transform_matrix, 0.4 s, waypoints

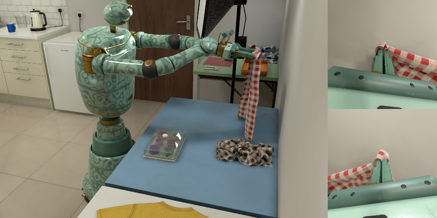R 827 -112 1227, 99 0 -14, -1 -100 0, 2. L 830 107 1191, 95 29 -13, 29 -96 0, 3. Base. Camera 888 -1595 1638, -28 86 -43, 95 30 -2
right matrix: 0.144 -0.005 0.990 0.827 -0.005 -1.000 -0.004 -0.112 0.990 -0.004 -0.144 1.227; gripper: 0.002
left matrix: 0.123 0.292 0.949 0.830 0.037 -0.956 0.289 0.107 0.992 0.000 -0.129 1.191; gripper: 0.003
base: 0.000 0.000 0.000

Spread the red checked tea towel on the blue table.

right matrix: 0.168 -0.005 0.986 0.798 -0.004 -1.000 -0.004 -0.112 0.986 -0.003 -0.168 1.214; gripper: 0.003
left matrix: 0.149 0.264 0.953 0.800 0.049 -0.964 0.260 0.111 0.988 0.008 -0.156 1.191
